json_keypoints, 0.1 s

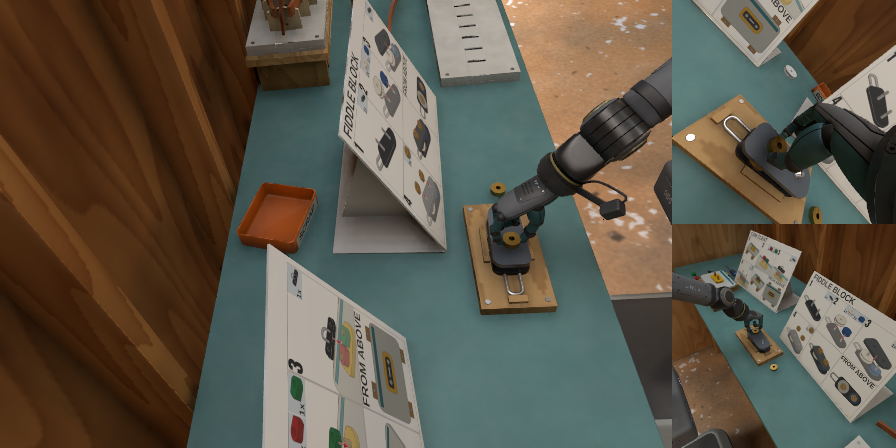R 492 106 66, -1 0 -100, 100 1 -1, 12, tips 12 23 104, 12 56 105, 6 38 52. Base. Camera 675 615 724, 10 -65 -76, -99 -2 -12
{"arm": {"points": [492.9, 105.7, 186.2, 475.6, 105.9, 66.3, 507.6, 106.3, 66.0], "thumb": [11.8, 22.6, 104.4], "index": [12.4, 56.1, 105.2], "middle": [5.8, 38.1, 52.3]}, "base": [0.0, 0.0, 0.000]}

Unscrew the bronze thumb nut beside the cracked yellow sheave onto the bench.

{"arm": {"points": [493.9, 107.0, 185.9, 484.3, 103.2, 65.9, 502.9, 110.6, 65.9], "thumb": [13.8, 34.0, 101.5], "index": [14.7, 42.1, 101.6], "middle": [5.8, 38.2, 52.1]}, "base": [-0.1, 0.1, 0.000]}
